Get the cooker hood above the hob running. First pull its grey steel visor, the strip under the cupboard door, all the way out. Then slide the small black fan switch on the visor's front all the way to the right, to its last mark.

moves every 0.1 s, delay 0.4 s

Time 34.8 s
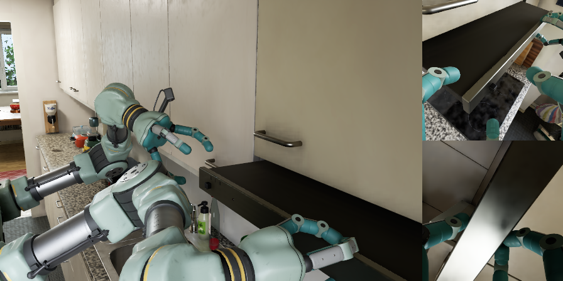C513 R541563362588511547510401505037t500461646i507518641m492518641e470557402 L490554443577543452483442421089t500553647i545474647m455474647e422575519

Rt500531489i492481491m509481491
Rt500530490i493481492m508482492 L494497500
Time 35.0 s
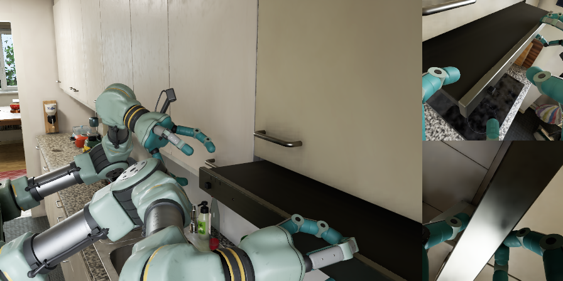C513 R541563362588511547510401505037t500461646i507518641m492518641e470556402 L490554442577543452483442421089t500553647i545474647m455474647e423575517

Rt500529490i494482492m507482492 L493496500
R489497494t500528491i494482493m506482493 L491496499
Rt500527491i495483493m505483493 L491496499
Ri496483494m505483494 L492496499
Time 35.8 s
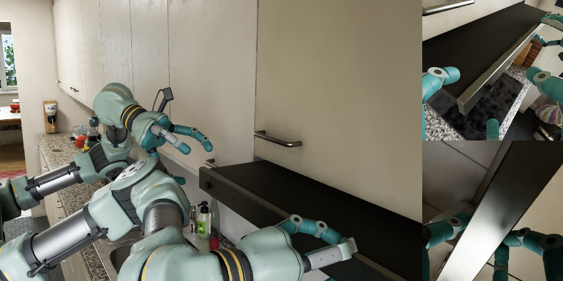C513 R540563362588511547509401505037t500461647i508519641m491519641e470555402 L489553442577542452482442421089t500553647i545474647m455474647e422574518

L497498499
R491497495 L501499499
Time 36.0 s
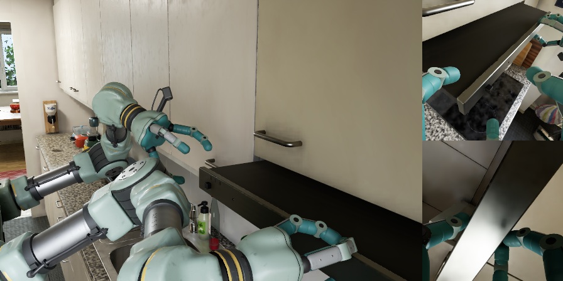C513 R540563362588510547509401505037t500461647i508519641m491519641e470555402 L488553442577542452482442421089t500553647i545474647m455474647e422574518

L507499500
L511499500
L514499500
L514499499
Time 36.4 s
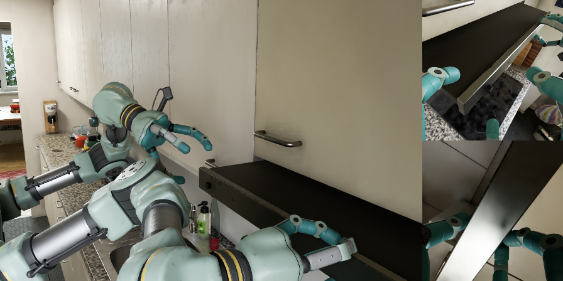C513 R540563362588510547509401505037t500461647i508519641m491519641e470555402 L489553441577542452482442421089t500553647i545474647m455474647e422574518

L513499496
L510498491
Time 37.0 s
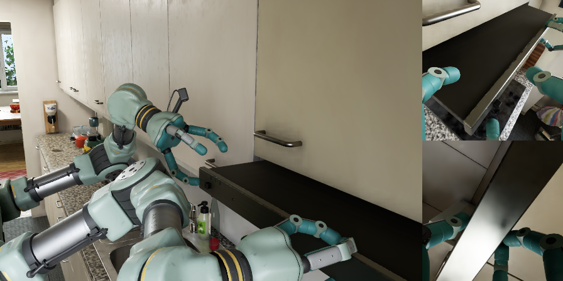C513 R540563362588510547509401505037t500461647i508518641m491518641e470556402 L497553441577543452482442421089t500553647i545474647m455474647e424574514

L504498482
L504498484e502495485
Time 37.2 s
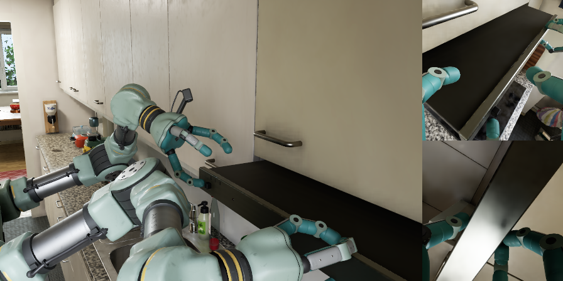C513 R540563362588510547509401505037t500461647i508518641m491518641e470556402 L500554438577543452482442421089t500553647i545474647m455474647e424574511

L503498486e501494487
L502497489
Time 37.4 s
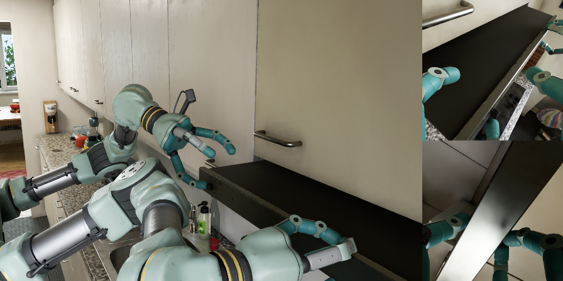C513 R540563362588510547509401505037t500461647i508518641m491518641e470556402 L501553436577543452483442420089t500553647i545474647m454474647e424572509

L501498491
L499498493
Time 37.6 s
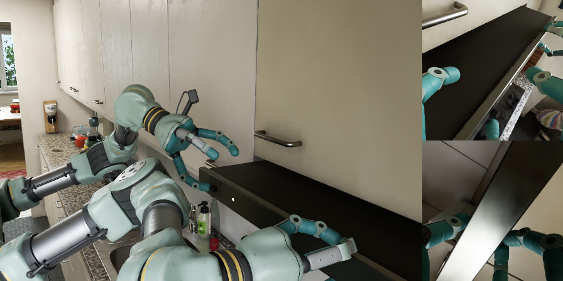C513 R540563362588510547509401505037t500461647i508518641m491518641e470556402 L503554432577543452483442421089t500553647i545474647m454474646e425572506

hold
hold
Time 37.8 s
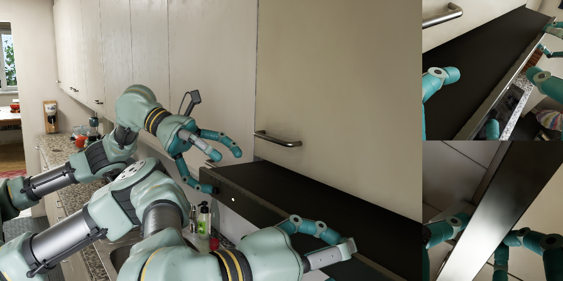C513 R540563362588510547509401505037t500461647i508518641m491518641e470556402 L504553430577543452483442420090t500553647i545474647m454474646e424570504

L497498498m502502501
hold
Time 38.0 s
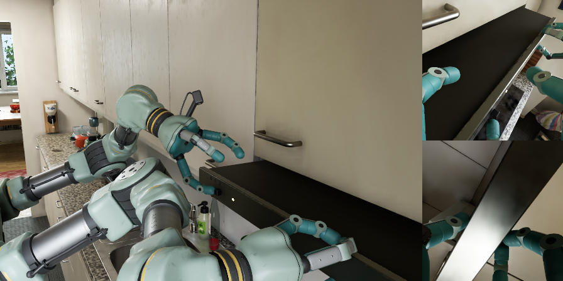C513 R540563362588510547509401505037t500461647i508518641m491518641e470556402 L505554429577543452483442420090t500553647i545474647m454474646e425569502

hold
hold
R495498499500500500500 L497498498m503503500
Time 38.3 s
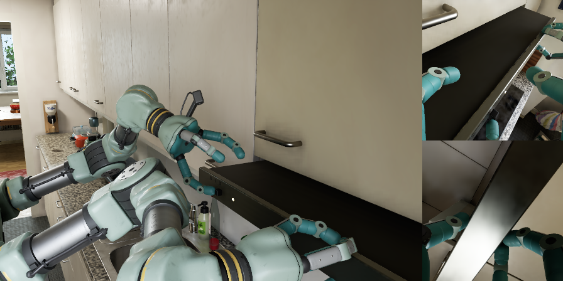C513 R540563362588510547509401505037t500461647i508518641m491518641e470556402 L505553428577543452483442420090t500553647i545474647m454473646e425569502

hold
R495498499 Lm503504500
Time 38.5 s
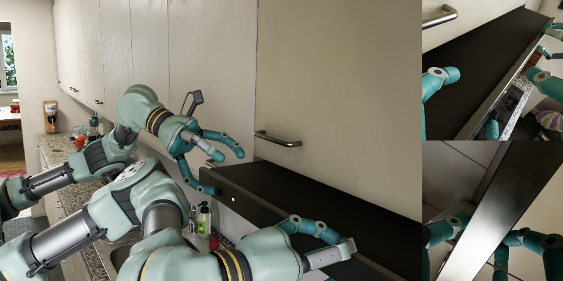C513 R540563362588510547509401505037t500461647i508518641m491518641e470556402 L505553428576543452483442420090t500553647i545474647m453472647e425569501

Lm503504500
R497498500500500500500 L498498500
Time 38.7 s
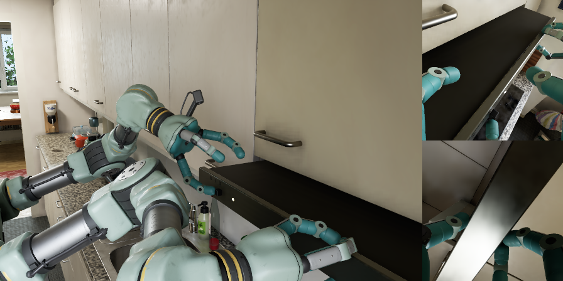C513 R540563362588510547509401505037t500460647i508518641m491518641e470556402 L505553428576543452483442420090t500553647i545474647m454472647e425569501

Lm503505500
Lm504505500
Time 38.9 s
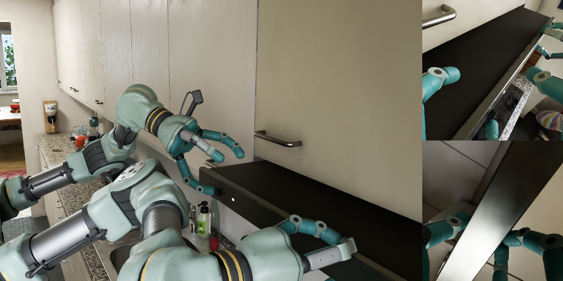C513 R540563362588510547509400505037t500460647i508518641m491518641e470556402 L505553428576543452483442420090t500553647i545474647m454472647e425569501

hold
R497499501
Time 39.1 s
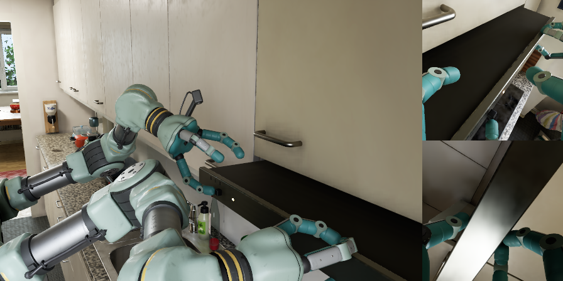C513 R540563362588510547509400505037t500460647i508518641m491518641e470557402 L505553428576543452483442420090t500553647i545474647m454472647e425569501

hold
hold
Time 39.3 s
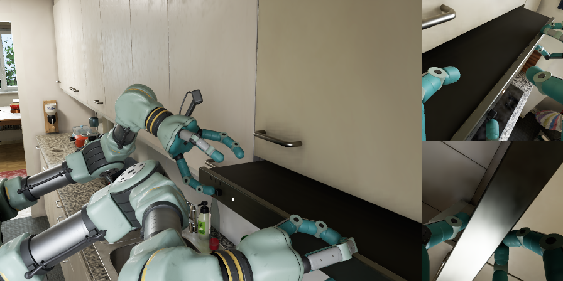C513 R540563362588510547509400504037t500460647i508518641m491518641e470557402 L504553428577543452483442420090t500553647i545474647m454473647e425569501

hold
Lm505504500
Rt500522493i498491497m502491497 L495498500t500503500i504498500m501502501
Rt500507498i512499503m489499503 L488499500
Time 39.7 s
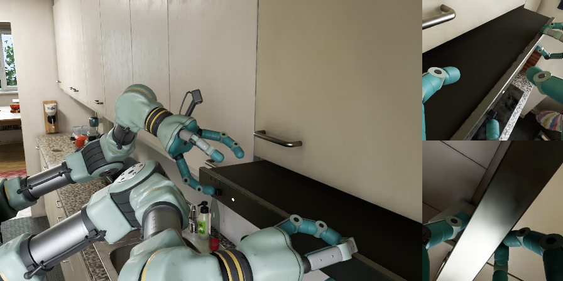C513 R540563362588510547509400504037t500461647i508518641m491518641e470557402 L504553428577543452483442420090t500553647i545474647m454473647e425569501

R495498499t500490500i530509506m471509506 L478499502m500501501
R491496496t500483500i537513506m464513506 L467499505m498498500
R487496493499501500500t500481499i536514502m464514502 L458499508m497497500
R485496493t500489500i521504500m479504500e495490494 L453498511m497497499
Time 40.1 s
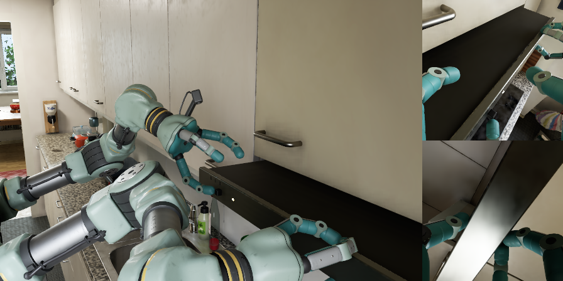C513 R540563362588510547509400504037t500461647i508518641m491518641e471557402 L504553427577543452483442420090t500553647i546473647m454474647e425569501

R482497492t500497499i509499499m491499499e490482491 L451498513
R477497489t500501500i501497500m499496500e485476487 L451498514
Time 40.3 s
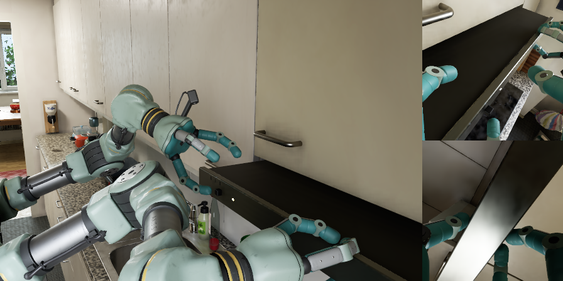C513 R540563362588510547509400504046t500460647i516521643m483521644e470557402 L502553427577542452482442420093t500556647i548472647m455475647e424569503

R474497486499500503500i499498500 L454499513
R473494483496500508500m501499500 L459499512
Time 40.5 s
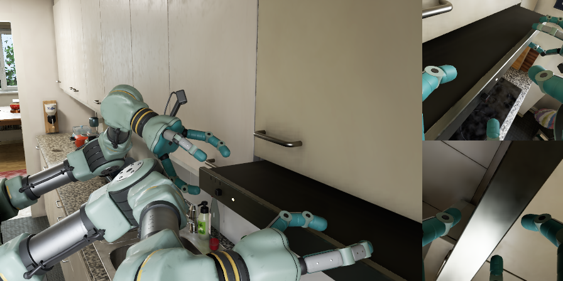C513 R539563361588510547509400505087t500446647i541530647m459530647e470555401 L495553429577542452482442421094t500556647i549472647m453474647e423569508

R475491482494500512500 L466499510
R476489482492500515500 L474499508
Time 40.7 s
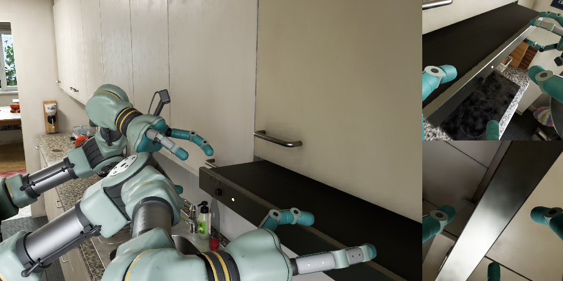C513 R536563360588510546509401505100t500442647i550530646m450530647e468552400 L486553431577542452482442421096t500556647i549472647m452472647e421568514

R478490483492500515500 L483499505
R480492485493500514500 L491499503
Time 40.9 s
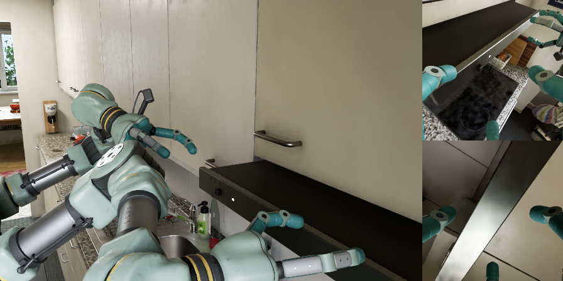C513 R532563357588511546509401505098t500443646i549529646m451528647e464547397 L478553433577542452482442421096t500556647i549472647m451472647e419567518

R484493487494500511500
R487494490496500508500
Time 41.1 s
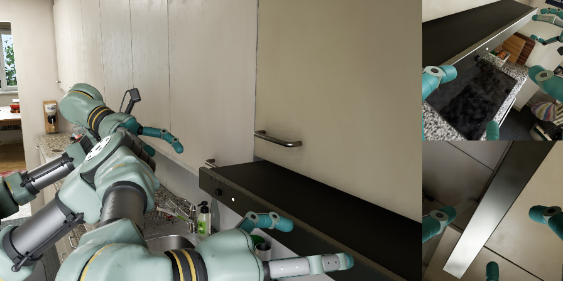C513 R527562354587518546516402509097t500444646i549528646m451528647e461543395 L472553435577542452482442421096t500556647i549472647m451472647e417566522

R491495494497500505500
R494497498
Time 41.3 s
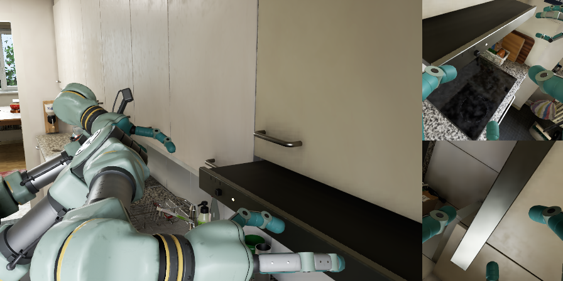C513 R523560350585529545526404514097t500444646i549528646m451528647e459540393 L468553436577542452482442421096t500556647i549472647m451472647e416565523

R497497501499500501500
hold
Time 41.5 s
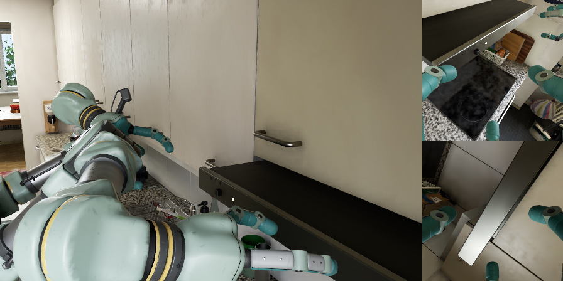C513 R521560348582537543533407517097t500444646i549528646m451528647e457538391 L468553436577542452482442421096t500556647i549472647m451472647e416565524

R498498501
hold
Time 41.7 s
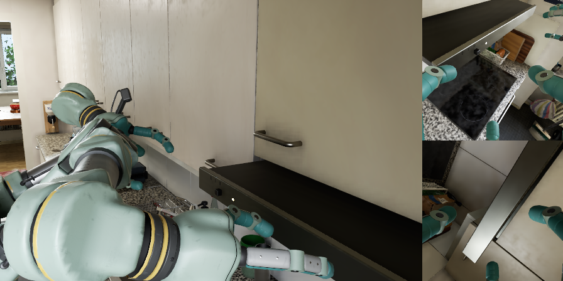C513 R519559346581541543537409519097t500444646i549528646m451528647e456537389 L468553436577542452482442420096t500556647i549472647m451472647e416565524

hold
hold
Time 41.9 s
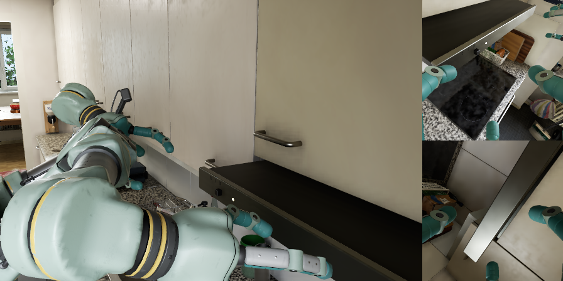C513 R519559346580542542537409519097t500444646i549528646m451528647e456537389 L468553436577542452482442420096t500556647i549472647m451472647e416565524

R497498502 L499500500
L500500501
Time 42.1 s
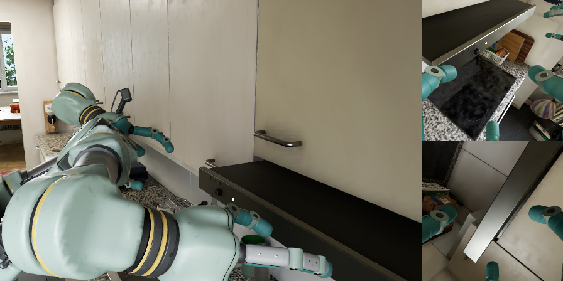C513 R519559346580543542538410520097t500444646i549528646m451528647e456537389 L468553436577542452482442420096t500556647i549472647m451472647e416565524

R497498503 L500500501
hold
hold
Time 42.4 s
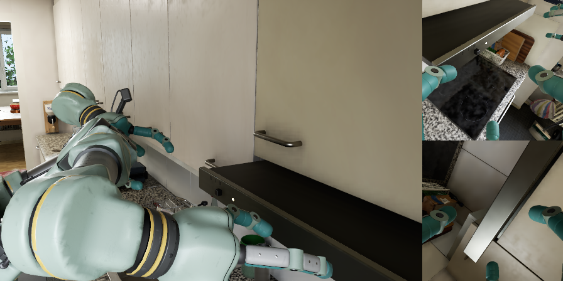C513 R519559346580543542538409520097t500444646i549528646m451528647e456537389 L468553436577542452482442420096t500556647i549472647m451472647e416565524

hold
hold
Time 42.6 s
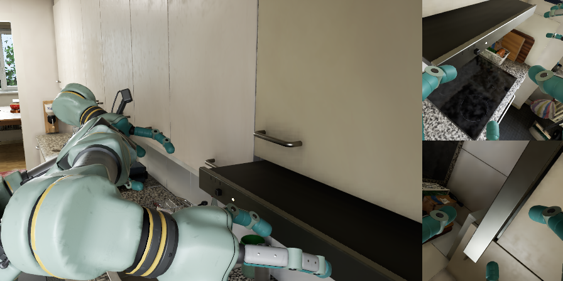C513 R519559346580542542538409520097t500444646i549528646m451528647e456537390 L468553436577542452482442420096t500556647i549472647m451472647e416565524

hold
hold
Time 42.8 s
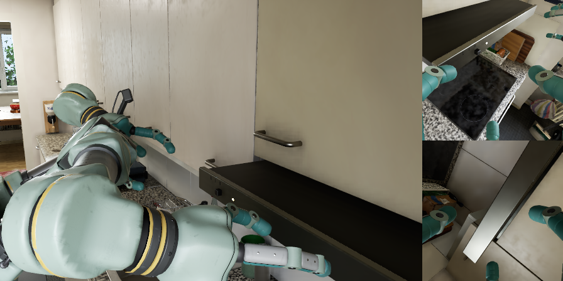C513 R518559346580543542538409520097t500444646i549528646m451528647e456537390 L468554436577542452482442420096t500556647i549472647m451472647e416565524

hold
hold
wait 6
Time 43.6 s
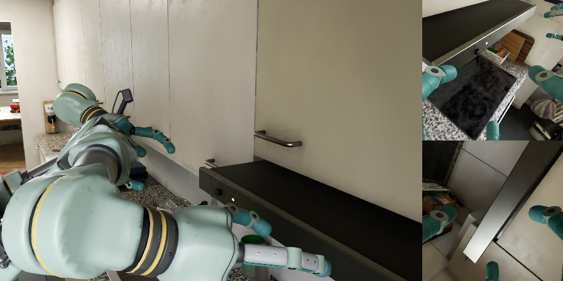C513 R518559346580543542538409520097t500444646i549528646m451528647e456537390 L468553436577542452482442420096t500556647i549472647m451472647e416565524

hold
hold
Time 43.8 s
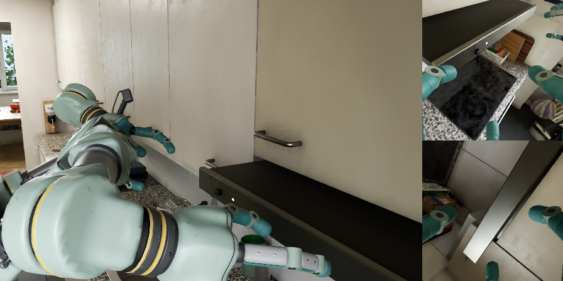C513 R518559346580543542538409520097t500444646i549528646m451528647e456537390 L468553436577542452482442420096t500556647i549472647m451472647e416565524

hold
hold
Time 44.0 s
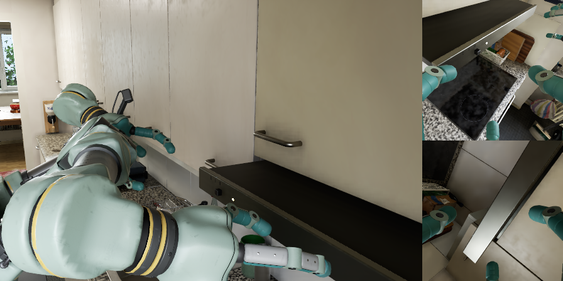C513 R518559346580542542538409520097t500444646i549528646m451528647e456537390 L468553436577542452482442420096t500556647i549472647m451472647e416565524

hold
hold
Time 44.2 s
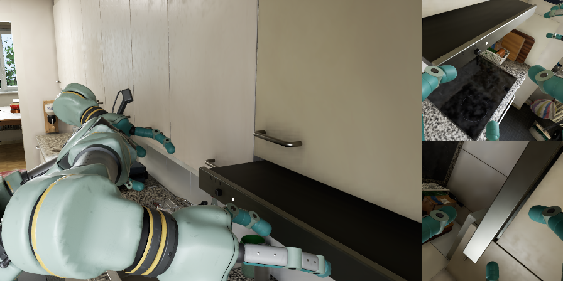C513 R518559346580543542538409520097t500444646i549528646m451528647e456537390 L468553436577542452482442420096t500556647i549472647m451472647e416565524

done
